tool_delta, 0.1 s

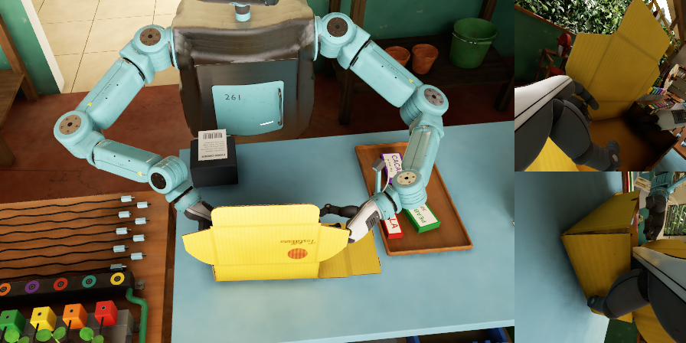R -128 914 588, -2 77 -64, 100 1 -3, 4, tips 15 38 123, 21 56 124, 4 58 124. L 100 846 619, -92 34 20, 22 4 97, 39, tips 16 -10 115, 15 -83 116, 6 -43 74. Base. Camera 1796, -3 73 68, 100 4 0

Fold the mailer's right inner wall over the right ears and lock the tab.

R496500497499517500496t500503499i500498499m500499499 L498494477491473516496t499497499i500502500m500500500 B500500500
